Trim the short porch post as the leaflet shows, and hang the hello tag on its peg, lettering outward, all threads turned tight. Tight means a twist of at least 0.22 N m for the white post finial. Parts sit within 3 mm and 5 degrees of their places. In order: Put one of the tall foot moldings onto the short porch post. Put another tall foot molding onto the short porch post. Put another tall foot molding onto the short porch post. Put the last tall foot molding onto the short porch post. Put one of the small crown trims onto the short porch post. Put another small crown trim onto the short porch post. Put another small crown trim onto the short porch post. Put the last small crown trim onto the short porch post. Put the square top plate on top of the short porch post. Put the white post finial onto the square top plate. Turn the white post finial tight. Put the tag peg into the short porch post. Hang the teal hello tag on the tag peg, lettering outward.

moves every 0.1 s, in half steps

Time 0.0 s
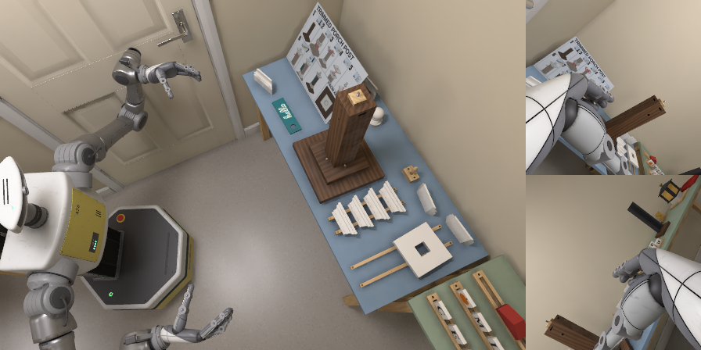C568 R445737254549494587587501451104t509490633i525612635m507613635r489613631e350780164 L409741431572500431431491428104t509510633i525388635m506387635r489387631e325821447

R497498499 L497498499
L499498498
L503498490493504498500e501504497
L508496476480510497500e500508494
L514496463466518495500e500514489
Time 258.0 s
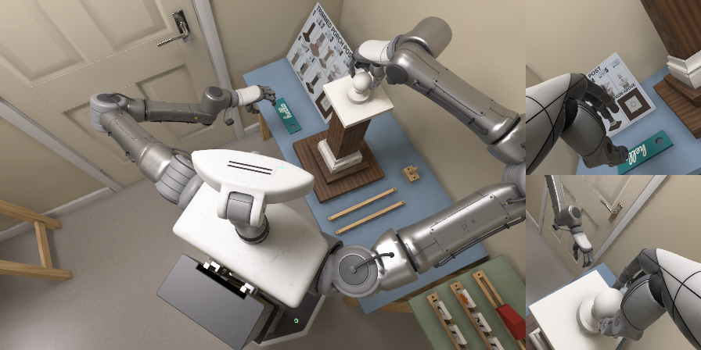C568 R550697396502600499436502577028t513520634i516579635m507548569r489545561e616655306 L477784432534593516416537461054t513484634i525414635m506414635r489414631e362716387

R499498498502614499500t501514497r499501499
R499498498502614499500t501514498
R499498498502612499500t501510499i501492499
R499498498501600497500t500503500i500498500r501500500e446452543
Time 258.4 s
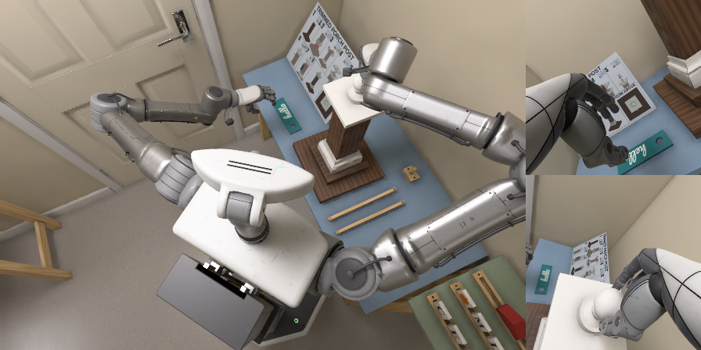C568 R550697396500600498513502599028t514520634i516580635m507549567r488546560e610644307 L477784432534593516416537461054t513484634i525414635m506414635r489414631e362716387

R501498497501572497500t500499500i500501500
R499498498501512497500
R500498496501456497500t500499500
R504500494500414500500i500501500
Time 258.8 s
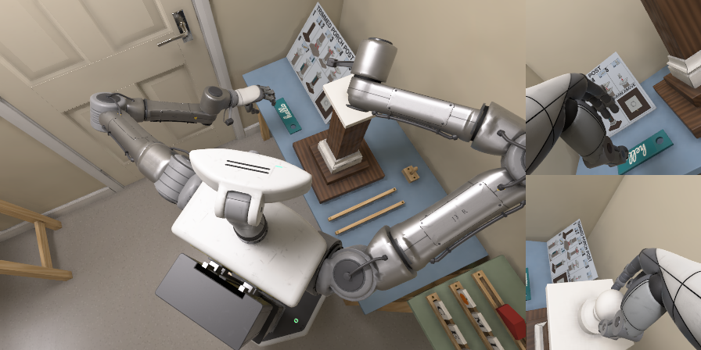C568 R550696396501600499528501596031t513518634i516581635m507549567r490546560e608642309 L477784433534593516416537461054t513484634i525414635m506414635r489414631e362716387

R502500493500392500500t500498500i500502500e546546464
R500498496501384502500i500502500
R497496497501384502500e528562507
R499496496501384502500m500500501r500499501e519580535
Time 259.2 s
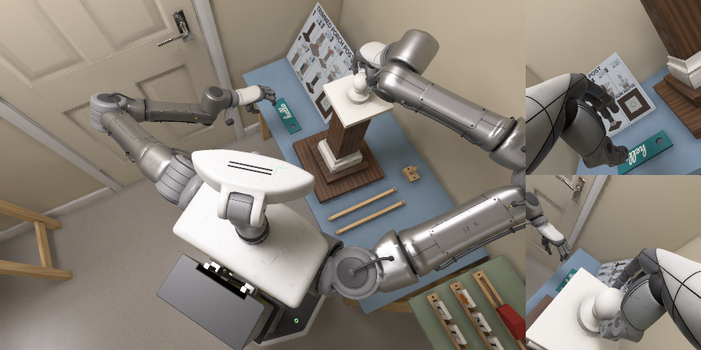C568 R550697396502600499449502586034t513516634i516584635m507549567r490546560e616652305 L477784432534593516416537461054t513484634i525414635m506414635r489414631e362716387

R501498497501382502500t500503500i500499500m499498513r500497511
R500498496499380503500t501505500i500496500
R500498494499384503500m500500509
R498498494499398503500t500501500i500500501
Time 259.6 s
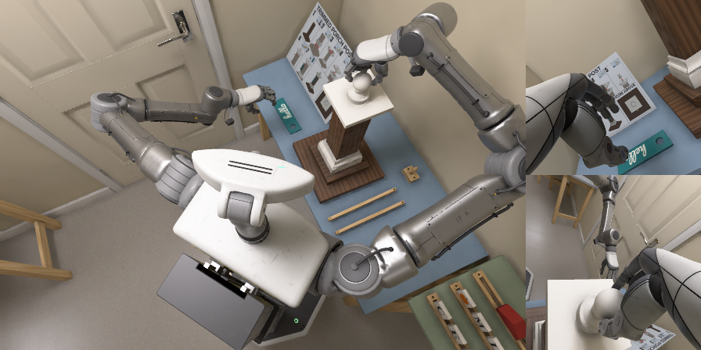C568 R550697395501600502402501518029t513519634i516581635m506547580r490543571e614667318 L477784433534593516416537461054t513484634i525414635m506414635r489414631e362716387

R498498494498422501500t500505499i501496500e457522569
R499498496497480499500t500510499i501491499m500500497r500500497
R499498496497540499500t501513498i501488498
R499498496498584501500t501514498i501491498m500500496r500500497e535474438
